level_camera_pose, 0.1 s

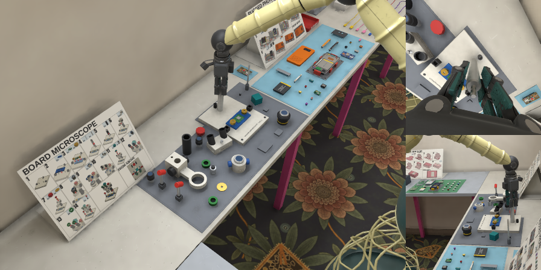R 76 1059 1267, 1 100 -1, 12 1 99, 29. Camera 1204, 0 73 68, 100 0 0
R519765567501600499512501599029

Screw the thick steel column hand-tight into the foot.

R519765567500600500463501593029
